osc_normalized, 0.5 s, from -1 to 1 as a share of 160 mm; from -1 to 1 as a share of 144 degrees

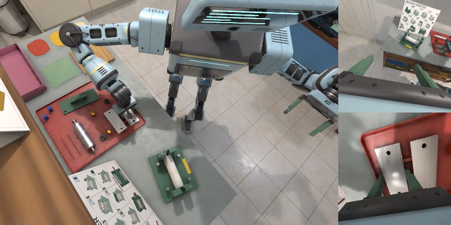R 282 -363 23, 0 1 -100, 71 -71 -1, 55. L 367 368 352, 58 -52 -62, -67 -75 1, 110. Base. Camera 664 -170 947, -41 4 -91, -10 99 9

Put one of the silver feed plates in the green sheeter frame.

[0.125, 0.024, 0.190, -0.009, -0.027, -0.004, 0.18, 0.000, 0.000, 0.000, 0.000, 0.000, 0.000, -1.00, 0.000, 0.000, 0.000]
